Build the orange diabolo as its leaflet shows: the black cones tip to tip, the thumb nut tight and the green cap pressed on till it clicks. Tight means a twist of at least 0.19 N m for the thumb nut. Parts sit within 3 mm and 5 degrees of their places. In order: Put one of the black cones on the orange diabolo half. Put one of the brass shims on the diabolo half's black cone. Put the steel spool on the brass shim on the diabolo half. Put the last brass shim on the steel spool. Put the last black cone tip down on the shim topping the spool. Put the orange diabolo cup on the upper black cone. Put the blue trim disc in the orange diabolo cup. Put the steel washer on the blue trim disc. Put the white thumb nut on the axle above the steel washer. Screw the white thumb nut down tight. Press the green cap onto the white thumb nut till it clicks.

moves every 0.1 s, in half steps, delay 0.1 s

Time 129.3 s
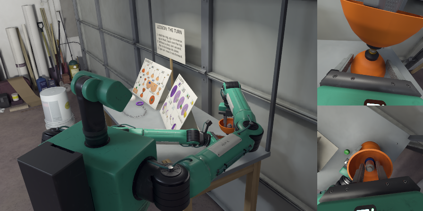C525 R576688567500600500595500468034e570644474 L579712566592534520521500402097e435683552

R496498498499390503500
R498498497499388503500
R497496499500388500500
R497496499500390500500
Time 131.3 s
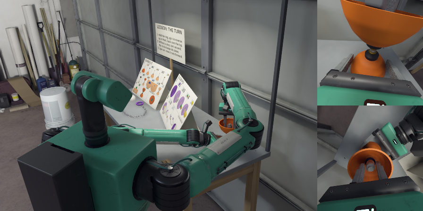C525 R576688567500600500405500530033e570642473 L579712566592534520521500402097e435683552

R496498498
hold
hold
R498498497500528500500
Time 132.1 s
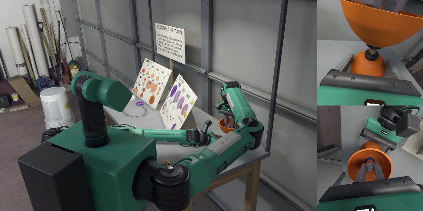C525 R576688567500600500433500575024e570642473 L579712566592534520521500402097e435683552

R496498498499614498500
R496498498499612498500e492510510
R498498497499612498500
R496498498499612498500
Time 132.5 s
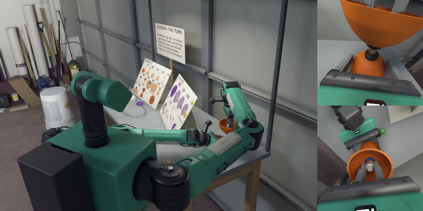C525 R576688567500600500509500600024e570643473 L579712566592534520521500402097e435683552

R496498498499614498500
R497498499499612498500
R497498499499612498500
R497498499499612498500
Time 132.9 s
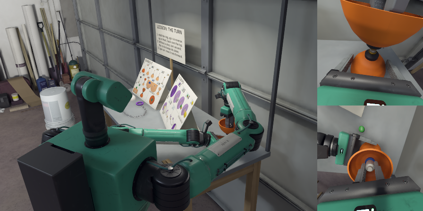C525 R576688567500600500579500561024e570644473 L579712566592534520521500402097e435683553

R497498499499612498500
R499498498499612498500
R499498498499612498500 L497500499500500500500
R499498498499612498500
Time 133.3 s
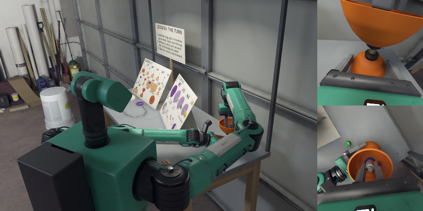C525 R576688567499600500599501484024e570644474 L579712566592534520521500402097e435683552

R499498498499612498500
R499498498499612498500
R498498497499614498500
R498498497499612498500
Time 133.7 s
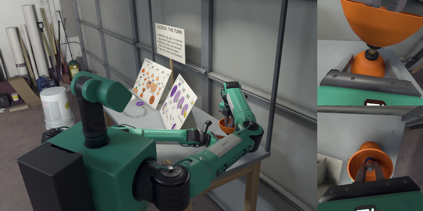C525 R576688567499600501557501418024e570645474 L579712566592534520521500402097e435684552

R499498498497614499500e487514513
R499498498497612499500
R498498497497614499500
R498500497499612498500
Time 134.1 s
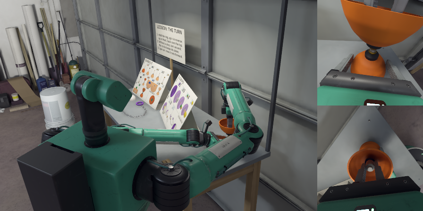C525 R576688567499600501479501402024e570647474 L579712566592534520521500402097e435683552

R498500497497614499500
R498498497497612499500
R498498497497612499500
R498498497498584501500
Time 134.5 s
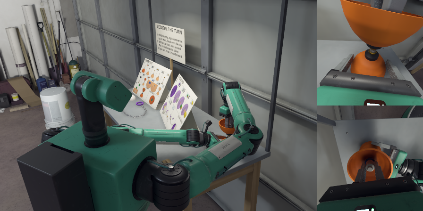C525 R576688567500600501414501449024e569648474 L579712566592534520521500402097e435683552

R498498497498542501500
hold
hold
R498498497498500501510
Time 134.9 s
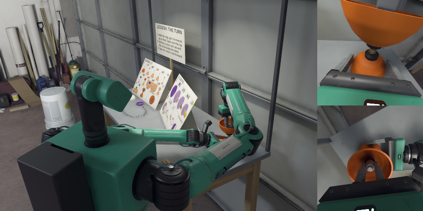C525 R576688567500600501403500475024e569649474 L579712566592534520521501402097e435683552

hold
L497498499
R494498499500470500500
R496498500500426500500
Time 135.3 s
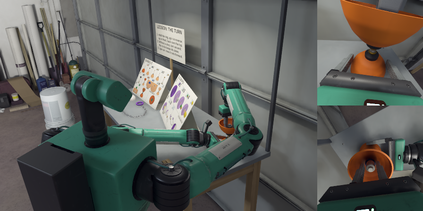C525 R576689567500600500403500474034e569649474 L579712566592534520521501402097e435683552

R497498499500396500500
R497496499500390500500
R496496498501388502500
R496498498501386502500
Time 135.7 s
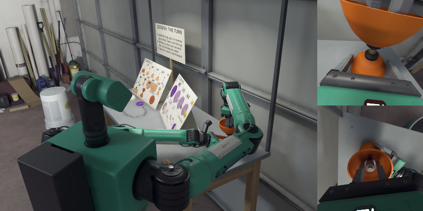C525 R576688567500600500446500416034e569647474 L579712566592534520521500402097e435683552

R499500498500388500500
R499498498500388500500
R496496498500388500500
R496496498500386500500
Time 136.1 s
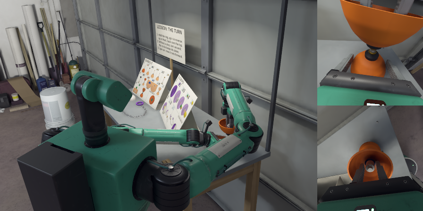C525 R576689567500600500524500403034e570646474 L579712566592534520521500402097e435683552

R497498499500388500500
R497498499501390502500
R497498499501388502500
R499498498500388500500
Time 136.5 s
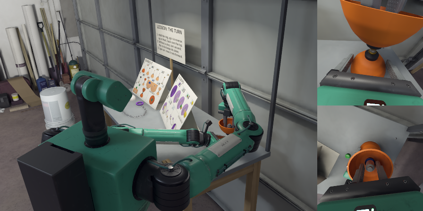C525 R576689567500600500587500451034e570645474 L579712566592534520521500402097e435683552

R499498498500388500500
R496498498500388500500
R496498498500386500500
R497498499498388501500
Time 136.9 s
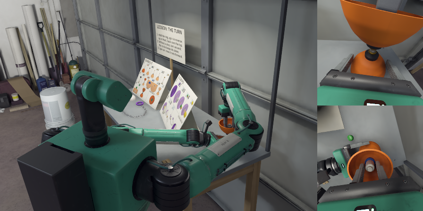C525 R576689567500600500595500530034e570644474 L579712566592534520521500402097e435683552

R497496499498388501500
R497496499501388502500
R498496497501390502500
R498498497500388500500
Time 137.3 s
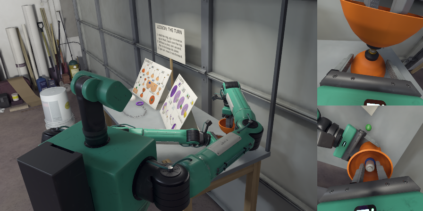C525 R576689567500600500543500590034e570643474 L579712566592534520521500402097e435683552

R497498499500388500500
R497498499500386500500
R497498499498388501500
R497498499498390501500
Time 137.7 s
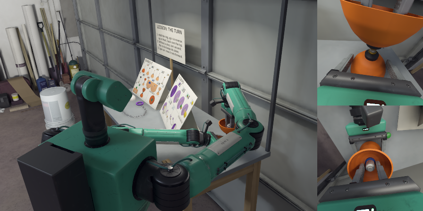C525 R576689567501600500463500593034e570642473 L579712566592534520521500402097e435683552

R497498499501388502500
R496498498501390502500
R498498497500416500500
R497498499500458500500
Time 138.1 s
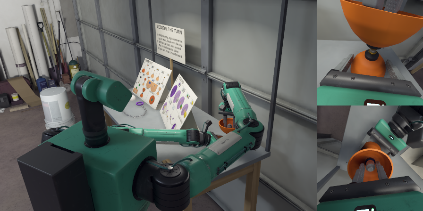C525 R576689567500600500408500539034e570642473 L579712566592534520521500402097e435683552

R497498499
hold
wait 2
R496498498499500498480
hold
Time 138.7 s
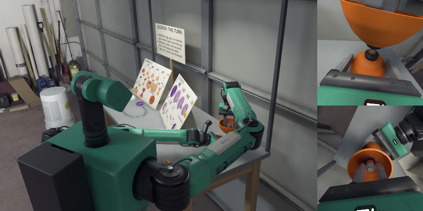C525 R576689567500600501405499530034e570642473 L579712566592534520521500402097e435683552

hold
hold
R499496498500510500500
R499496498500550500500
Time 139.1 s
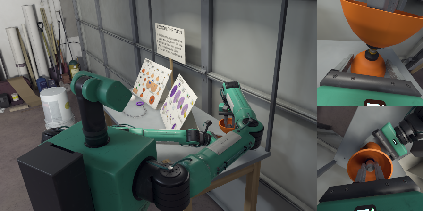C525 R576689567500600500405500530024e570642473 L579712566592534520521500402097e435683552

R496496498500590500500
R496496498501610497500
R498496497501612497500
R499496498499612498500
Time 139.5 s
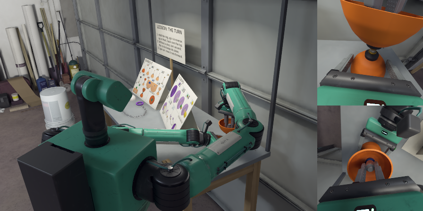C525 R576689567500600500433500575024e570642473 L579712566592534520521500402097e435683552

R499496498499612498500
R498496497501612497500
R498496497501612497500e494512509 Le506498498
R498496497499612498500
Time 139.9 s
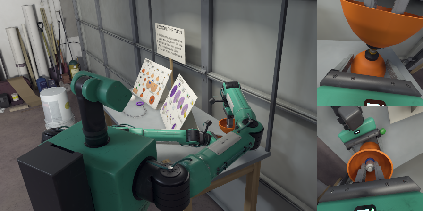C525 R576689567500600500509500600024e570643473 L579712566592534520521500402097e435683552

R499496498499610498500
R496496498499612498500
R498496497499612498500
R498496497499612498500
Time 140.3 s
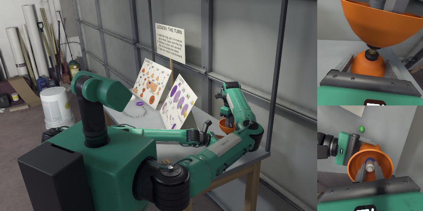C525 R576689567500600500579500561024e570644474 L579712566592534520521500402097e435683552

R498498497499614498500
R496496498499612498500
R496496498499612498500
R496496498497612499500
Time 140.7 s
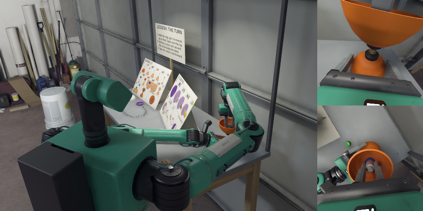C525 R576689567499600501599501484024e570645473 L579712566592534520521500402097e435683552

R498498497497612499500
R498498497499610498500
R496498498499610498500
R496498498497612499500
